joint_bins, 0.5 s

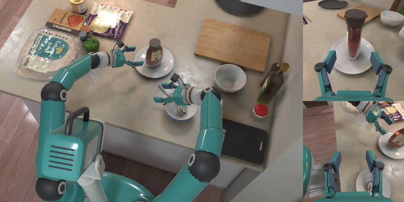R joints 0 21 92 39 64 82, 522 -82 1152, 14 81 -57, 99 -17 0, 60. L joints 4 52 71 73 36 65, 749 95 1023, 63 -69 -37, -74 -68 1, 80. Torso joints 554. Camera -129 -218 2321, 46 12 -88, 30 -95 2

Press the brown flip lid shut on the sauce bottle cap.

128 128 128 128 128 128 159 133 113 146 130 132 122 212 128
